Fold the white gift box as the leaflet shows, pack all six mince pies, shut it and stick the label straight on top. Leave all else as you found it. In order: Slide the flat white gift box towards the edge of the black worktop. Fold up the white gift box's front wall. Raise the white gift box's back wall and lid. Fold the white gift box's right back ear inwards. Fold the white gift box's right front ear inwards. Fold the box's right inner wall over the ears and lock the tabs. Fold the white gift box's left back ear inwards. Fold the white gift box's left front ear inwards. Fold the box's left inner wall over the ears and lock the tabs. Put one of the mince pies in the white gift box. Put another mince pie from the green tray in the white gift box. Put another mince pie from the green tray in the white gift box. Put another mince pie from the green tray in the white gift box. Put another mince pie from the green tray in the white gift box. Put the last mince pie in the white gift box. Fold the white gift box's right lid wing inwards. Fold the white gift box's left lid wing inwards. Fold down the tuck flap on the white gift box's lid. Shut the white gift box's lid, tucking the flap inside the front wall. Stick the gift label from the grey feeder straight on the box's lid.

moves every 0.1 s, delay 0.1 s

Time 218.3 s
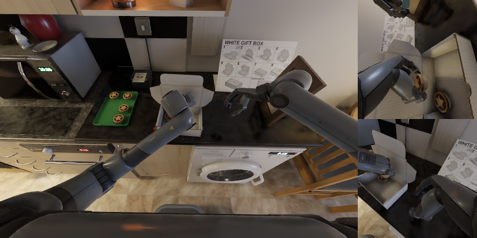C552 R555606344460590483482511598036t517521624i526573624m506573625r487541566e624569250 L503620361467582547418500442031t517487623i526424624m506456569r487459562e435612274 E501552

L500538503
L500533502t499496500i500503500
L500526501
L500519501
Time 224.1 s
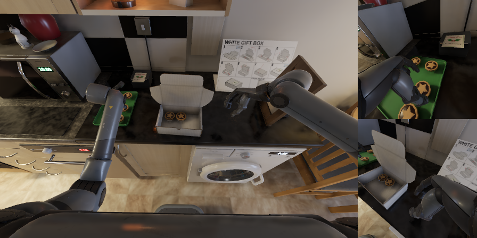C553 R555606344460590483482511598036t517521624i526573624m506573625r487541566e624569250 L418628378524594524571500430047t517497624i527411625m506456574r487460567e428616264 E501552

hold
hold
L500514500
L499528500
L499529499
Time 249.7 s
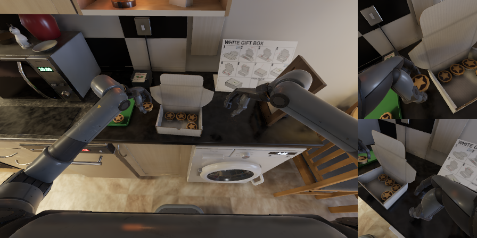C552 R555606344460590483482511598036t517521624i526573624m506573625r487541566e624569250 L462615359529596495483500401032t517490624i526426625m506456569r487459561e396598265 E501552

L540500485500519499500
L542503489499519499500
L543505493499519500500
L544506495500520500500
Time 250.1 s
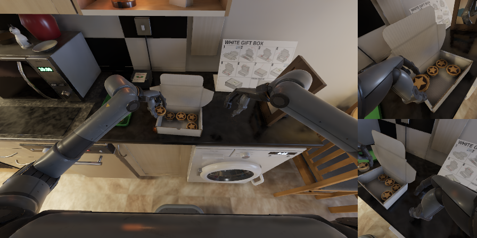C552 R555606344460590483482511598036t517521624i526573624m506573625r487541566e624569250 L479615352526596487456500410032t517489624i526426625m506456569r487459561e400598271 E501552

L542507496500519499500
L539507497500516499500
L528505498500511500500
L513502499500505500500t500495499i500505499
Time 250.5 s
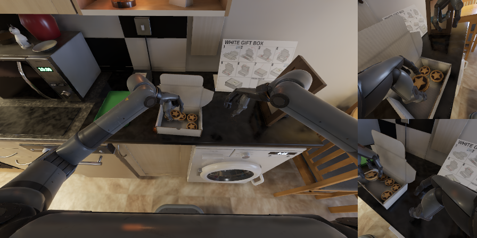C553 R555606344460590483482511598036t517521624i526573624m506573625r487541566e624569250 L497618350522596480433500426031t517489624i526426625m506456569r487459561e409597281 E501552

hold
hold
hold
hold
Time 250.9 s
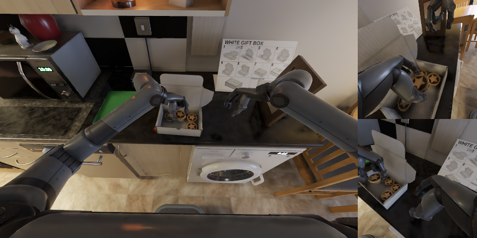C552 R555606344460590483482511598036t517521624i526573624m506573625r487541566e624569250 L501619350520596479430500429031t516489623i526427625m506456569r487459561e411597283 E501552

L500519499
L499537497
L499540496
L499533497
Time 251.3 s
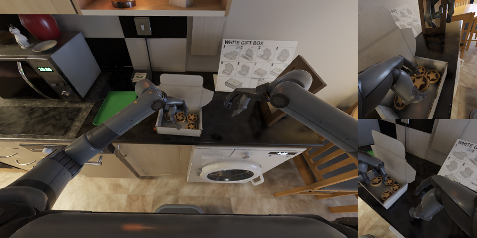C552 R555606344460590483482511598036t517521624i526573624m506573625r487541566e624569250 L501627349521596479430500429030t516488623i526427625m506456569r487459561e411599280 E501552

L500525498
L500519499
L500511500
L500505499
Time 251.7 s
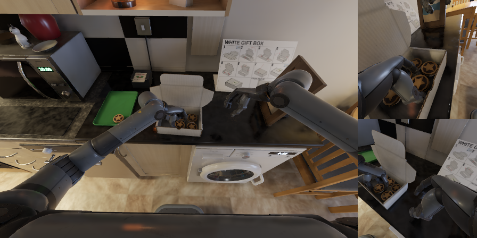C552 R555606344460590483482511598036t517521624i526573624m506573625r487541566e624569250 L501639349521596479430500429030t516488623i526427625m506456569r487459561e412602277 E501552

hold
hold
L500500500
hold
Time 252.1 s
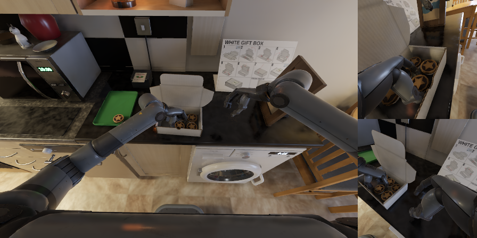C552 R555606344460590483482511598036t517521624i526573624m506573625r487541566e624569250 L501640349521596479430500429030t516488623i526427625m506456569r487459561e412603276 E501552

Lt501497501i500503500
Lt500499500i500501500
Lt500501500i500499500
Li500499500
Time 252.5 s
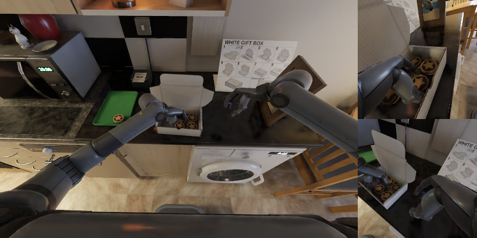C552 R555606344460590483482511598036t517521624i526573624m506573625r487541566e624569250 L501640349521596479430500429031t516489624i526427625m506456569r487459561e412603276 E501552

Lt500502500i500498500
Lt500502500i500497500
Lt500505500i500493500m500500501r500500501
Li501492500m500500503r500501503
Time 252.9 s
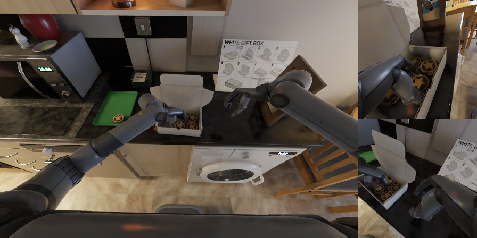C552 R555606344460590483482511598036t517521624i526573624m506573625r487541566e624569250 L501640349521596479430500429034t516491623i526425625m506456569r487459561e412603276 E501552

Lt501502500m500500504r500501504
Lt501498500m500500504
L499498500t501497500r500500502
L496486503
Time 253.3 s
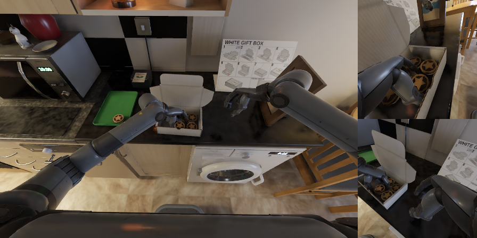C552 R555606344460590483482511598036t517521624i526573624m506573625r487541566e624569250 L501640349521596479430500429041t517494623i527417625m506456573r487460565e412603276 E501552

L494472506r500500501
L492462507
L489459506500499500500t500503500i500497500
L483468504500494500500t500505500i501494500
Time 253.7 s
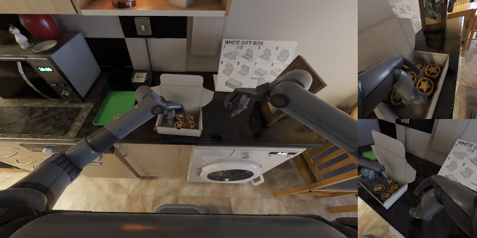C552 R555606344460590483482511598036t517521624i526573624m506573625r487541566e624569250 L498630351521596479430500429039t517492623i527417625m506456574r487460566e410600279 E501552

L479481502500489501500
L474492501499485502500
L472498500499482501500
L472501499500481501500
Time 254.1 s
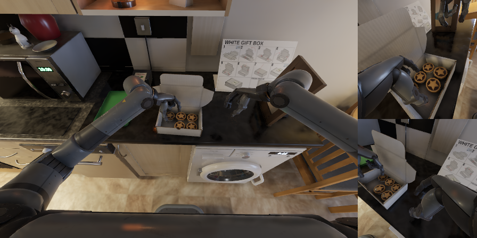C552 R555606344460590483482511598036t517521624i526573624m506573625r487541566e624569250 L491620352522596482439499421046t517496623i527411625m506456574r487460566e405597277 E501552

L472501499500481502500
L472501499500481502500
L472501500499481502500
L472501500499482502500
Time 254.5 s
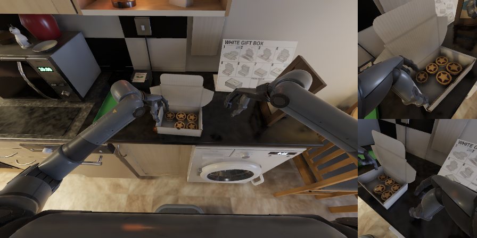C552 R555606344460590483482511598036t517521624i526573624m506573625r487541566e624569250 L477620352525596489467498405046t517496623i527411625m506456574r487460566e400599268 E501552

L473501500500482502500
L473502500500481502500
L473503500499481502500
L473503501499481502500
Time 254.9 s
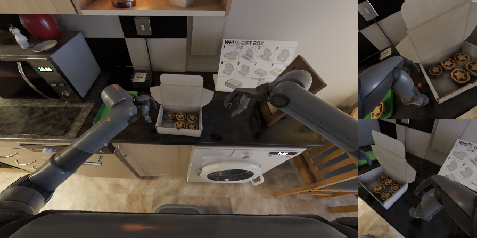C552 R555606344460590483482511598036t517521624i526573624m506573625r487541566e624569250 L465621352525597496496497400046t517496623i527411625m506456574r487460566e398601261 E501552

L473503502500481502500
L473504502500481503500
L473504503500481503500
L474504503499481502500e500501497
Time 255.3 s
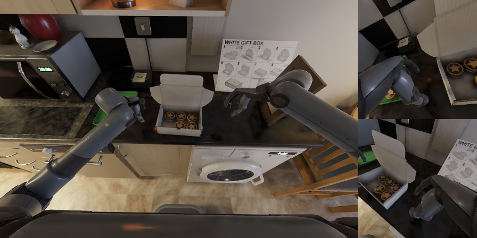C552 R555606344460590483482511598036t517521624i526573624m506573625r487541566e624569250 L452622353522597502525496403046t517496623i527411625m506456574r487460566e397602257 E501552

L474504503499482502500
L474504503500482502500
L474505503500481502500
L474504504500481502500
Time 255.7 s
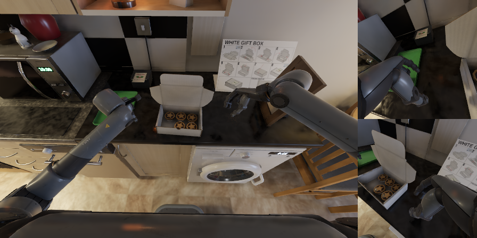C552 R555606344460590483482511598036t517521624i526573624m506573625r487541566e624569250 L440624355519598507551497414046t517496623i527411625m506456574r487460566e398603255 E501552

L474504504500481502500
L474505504500481502500
L474505504499481502500
L474504504499481502500e503500508
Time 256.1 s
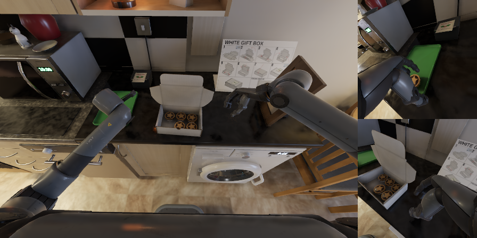C552 R555606344460590483482511598036t517521624i526573624m506573625r487541566e624569250 L429626356514598512574498433046t517496623i527411625m506456574r487460566e400605256 E501552

L475504504500482502500
L480503503500486502500
L487502502500490502500
L494500500500495501500
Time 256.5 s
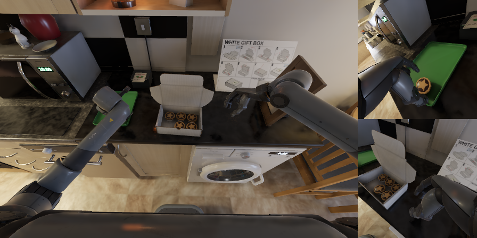C552 R555606344460590483482511598036t517521624i526573624m506573625r487541566e624569250 L418628358508599514589499454046t517496623i527411625m506456574r487460566e402605259 E501552

L499500500
hold
hold
L500515500
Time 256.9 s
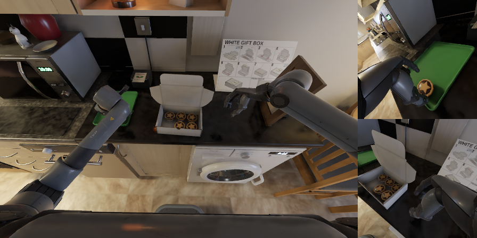C552 R555606344460590483482511598036t517521624i526573624m506573625r487541566e624569250 L417628358507599514591500458046t517496623i527411625m506456574r487460566e402605260 E501552

L500528501
L500528501
L500521501
L500512500
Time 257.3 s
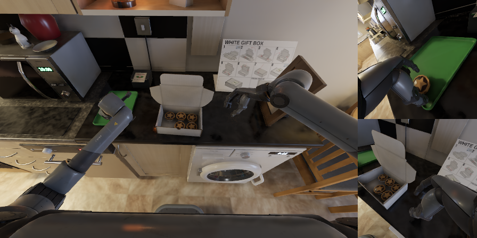C552 R555606344460590483482511598036t517521624i526573624m506573625r487541566e624569250 L417638359507599514591500458046t517496623i527411625m506456574r487460566e403607258 E501552

hold
hold
Lt500496500i500503500
Lt500494500i500505500
Li500505500
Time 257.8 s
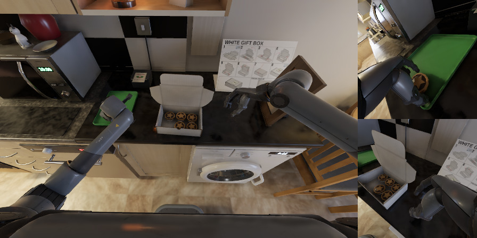C552 R555606344460590483482511598036t517521624i526573624m506573625r487541566e624569250 L417640359507599514591500458044t517494623i527412625m506456574r487460566e404607257 E501552

Lt500495500i500505500
Li500505500
Lt500497500i500505500
Lt500497500i500505500
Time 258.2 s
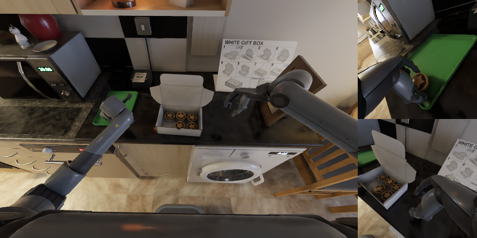C552 R555606344460590483482511598036t517521624i526573624m506573625r487541566e624569250 L417640359507599514591500458035t517489623i527419625m506456574r487460566e404607257 E501552

Lt500502500i500501500
Lt500498500i500503500m500500499r500500499
Lm500500497r500500497
Lt500496500i500505500
Lt500496500m500500497r500500497
Lm500500497
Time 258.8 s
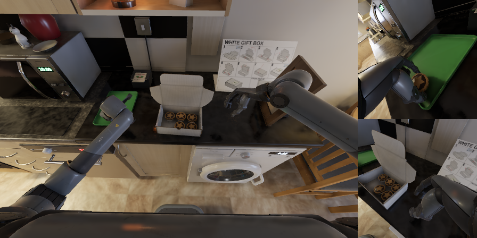C552 R555606344460590483482511598036t517521624i526573624m506573625r487541566e624569250 L416640359507599514591500458033t517489623i526421625m506456572r487460564e404607257 E501552

Lr500499498
Lt501496500
L500497500
L501479500t501495500i500505499e496494505
L503462500500502500500e493491509
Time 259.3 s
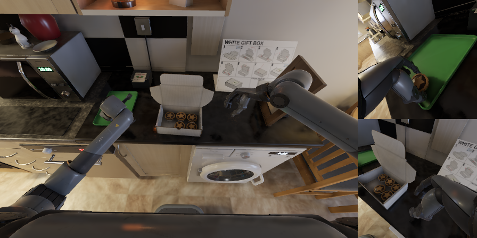C552 R555606344460590483482511598036t517521624i526573624m506573625r487541566e624569250 L417640359507599514591500458033t517488623i526422625m506456569r487459561e404607257 E501552

L510465499500508500500
L517478498500514500500
L520487497499517500500
L522492497499519500500
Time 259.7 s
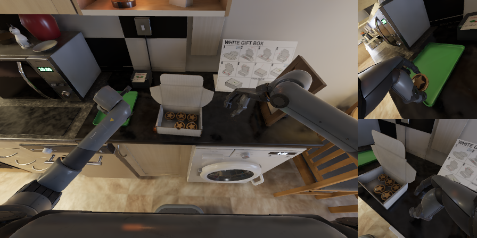C552 R555606344460590483482511598036t517521624i526573624m506573625r487541566e624569250 L421626358508599514585500448032t517488624i526423625m506456569r487459561e401604259 E501552

L523493498500519500500
L524493498500519500500
L524494497500519499500
L524494497500519499500
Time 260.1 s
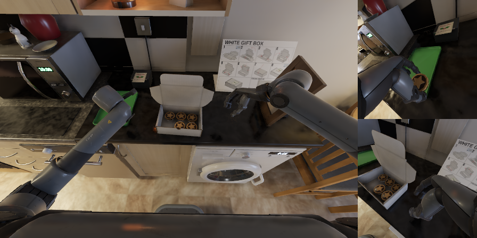C552 R555606344460590483482511598036t517521624i526573624m506573625r487541566e624569250 L431623357511599510567500426031t517487624i526423625m506456569r487459561e399603258 E501552

L523495497500519500500e493494500
L524496498500519500500
L524497498500519499500
L524497498500519499500
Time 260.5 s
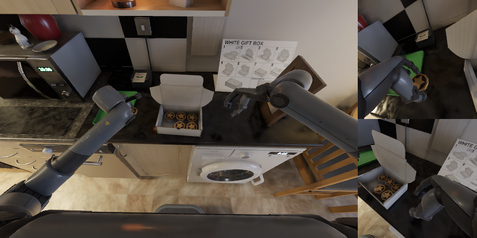C552 R555606344460590483482511598036t517521624i526573624m506573625r487541566e624569250 L442621356513599506543500410031t517487624i526423625m506456569r487459561e397601258 E501552

L524497498500519499500
L525497498500519499500t499496500
L525498497500519500500
L525498497500519500500
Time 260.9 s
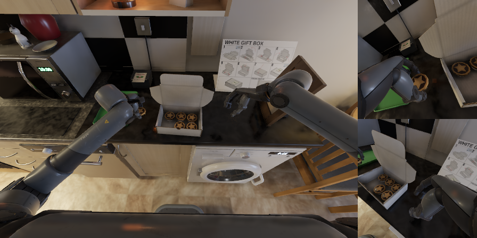C552 R555606344460590483482511598036t517521624i526573624m506573625r487541566e624569250 L452620355515599502515500401030t517487624i526424625m506456569r487459561e396600260 E501552

L524497498500519499500
L524497498500519499500
L525498498500519500500
L525497498500519500500
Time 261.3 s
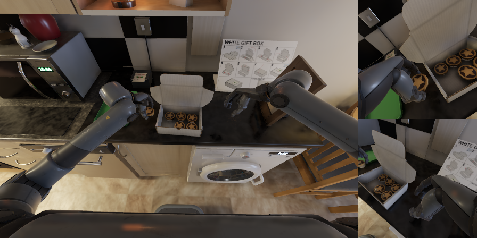C552 R555606344460590483482511598036t517521624i526573624m506573625r487541566e624569250 L463619354515599497486500401030t516486624i526424625m506456569r487459561e396598264 E501552

L525497497500519499500
L525498497500519499500t502496500i500504500
L525497498500519500500
L525497498500519499500
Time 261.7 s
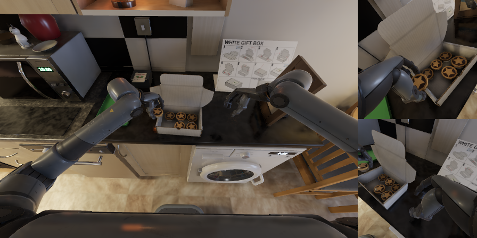C552 R555606344460590483482511598036t517521624i526573624m506573625r487541566e624569250 L474618353514599493458500409030t516486624i526424625m506456569r487459561e398596270 E501552

L524500497500519499500
L522503497500518500500
L515503498500512500500
L508501499500506499500
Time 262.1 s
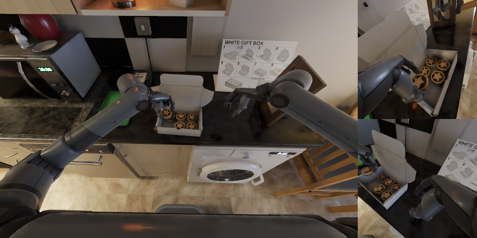C552 R555606344460590483482511598036t517521624i526573624m506573625r487541566e624569250 L485618351511599490434500425030t517486624i526424625m506456569r487459561e401594277 E501552

L503501499
hold
hold
hold
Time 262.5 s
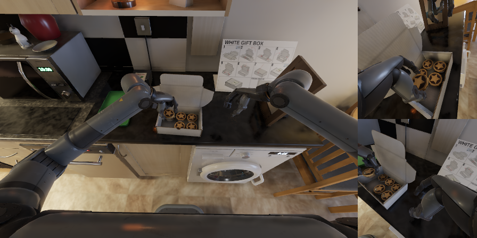C552 R555606344460590483482511598036t517521624i526573624m506573625r487541566e624569250 L487619351511599489430500429029t517486624i526424625m506456569r487459561e403594278 E501552

L498519498
L497537497
L496540497
L497533498
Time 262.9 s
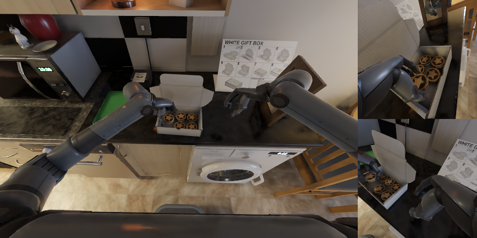C552 R555606344460590483482511598036t517521624i526573624m506573625r487541566e624569250 L486629351511599489430500429029t517486624i526424625m506456569r487459561e402596275 E501552

L498526498
L499519498
L499511499t499496500
L500505500
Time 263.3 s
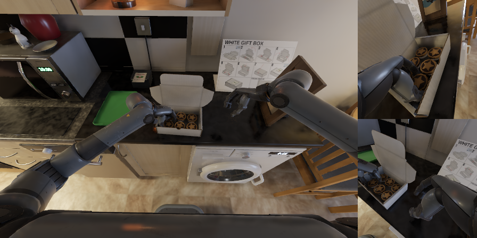C552 R555606344460590483482511598036t517521624i526573624m506573625r487541566e624569250 L486639350511599489430500429029t517486624i526424625m506456569r487459561e403600272 E501552

hold
hold
Lt501497500i500503500
Lt500499500i500501500
Lt500501500i500499500
